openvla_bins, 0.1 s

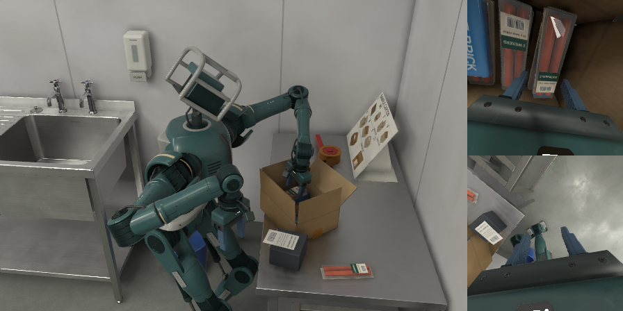R -4 240 1290, 3 86 51, -67 39 -63, 62. L 249 138 1845, -8 75 66, -49 -61 63, 66. Base. Camera 1174, -2 -86 -52

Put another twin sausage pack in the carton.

128 128 128 128 128 128 144 135 131 121 124 130 127 185 128 128 128
